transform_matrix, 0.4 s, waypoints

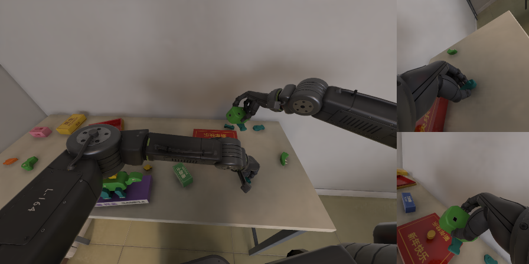R 509 -249 189, 22 42 -88, 95 12 29, 43, tips 12 8 104, 20 64 105, 5 65 105, -8 29 84, -19 36 84. L 348 -236 26, 0 1 -100, -25 97 1, 10, tips 13 -27 104, 20 -50 105, 5 -49 105, -9 -35 47, -18 -35 43. Base. Camera 134 -20 497, 70 -15 -70, -21 -98 0
right matrix: -0.230 0.949 0.217 0.509 0.899 0.122 0.421 -0.249 0.373 0.292 -0.881 0.189; gripper: 0.043; thumb: 0.012 0.008 0.104; index: 0.020 0.064 0.105; middle: 0.005 0.065 0.105; ring: -0.008 0.029 0.084; little: -0.019 0.036 0.084
left matrix: -0.967 -0.254 -0.001 0.348 -0.254 0.967 0.005 -0.236 -0.001 0.005 -1.000 0.026; gripper: 0.010; thumb: 0.013 -0.027 0.104; index: 0.020 -0.050 0.105; middle: 0.005 -0.049 0.105; ring: -0.009 -0.035 0.047; little: -0.018 -0.035 0.043
base: 0.000 0.000 0.000

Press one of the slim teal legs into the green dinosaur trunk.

right matrix: -0.230 0.949 0.217 0.509 0.899 0.122 0.421 -0.249 0.373 0.292 -0.881 0.190; gripper: 0.030; thumb: 0.016 0.052 0.090; index: 0.018 0.042 0.099; middle: 0.004 0.043 0.097; little: -0.018 0.036 0.084
left matrix: -0.967 -0.255 0.000 0.348 -0.255 0.967 0.003 -0.236 -0.001 0.003 -1.000 0.010; gripper: 0.000; thumb: 0.013 -0.037 0.101; index: 0.019 -0.045 0.104; middle: 0.005 -0.046 0.103; ring: -0.008 -0.035 0.048; little: -0.018 -0.034 0.044
